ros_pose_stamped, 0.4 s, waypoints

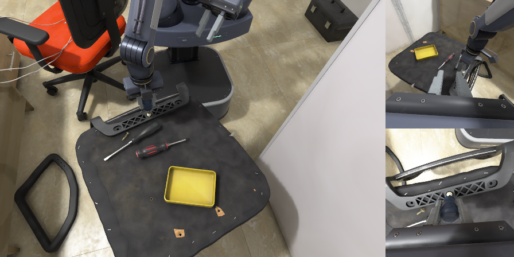R 449 -273 627, 0 0 -100, -11 99 0, 30. L 399 -77 836, 56 -59 -57, -73 -69 0, 26. Camera 943 -277 1275, -48 17 -86, 25 97 6
right_pose: {position: {x: 0.4485, y: -0.2727, z: 0.6265}, orientation: {x: 0.055, y: -0.998, z: -0.001, w: 0.000}}
right_gripper: {position: 0.0303}
left_pose: {position: {x: 0.3993, y: -0.0771, z: 0.8365}, orientation: {x: 0.815, y: -0.350, z: 0.424, w: 0.183}}
left_gripper: {position: 0.0264}

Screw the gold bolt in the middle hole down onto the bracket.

right_pose: {position: {x: 0.4479, y: -0.2723, z: 0.6313}, orientation: {x: 0.103, y: -0.995, z: -0.001, w: -0.002}}
right_gripper: {position: 0.0000}
left_pose: {position: {x: 0.3993, y: -0.0771, z: 0.8365}, orientation: {x: 0.814, y: -0.351, z: 0.424, w: 0.183}}
